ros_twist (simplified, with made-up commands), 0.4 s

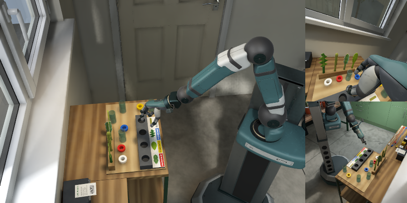R 272 -486 216, 43 -13 -90, -14 -99 8, 24, tips 16 19 124, 16 74 125, 6 44 73. Base. Camera 1090 18 1358, -60 -35 -72, -50 87 0

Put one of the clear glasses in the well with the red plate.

twist: {linear: {x: 0.004, y: -0.151, z: -0.117}, angular: {x: -0.03, y: -0.45, z: -0.43}}
gripper: {position: 0.035}
thumb: {thumb_x: 0.000, thumb_y: 0.000, thumb_z: 0.000}
index: {index_x: 0.000, index_y: 0.000, index_z: 0.000}
middle: {middle_x: 0.000, middle_y: 0.000, middle_z: 0.000}
cmd_vel: {linear: {x: 0.000, y: 0.000}, angular: {z: 0.000}}
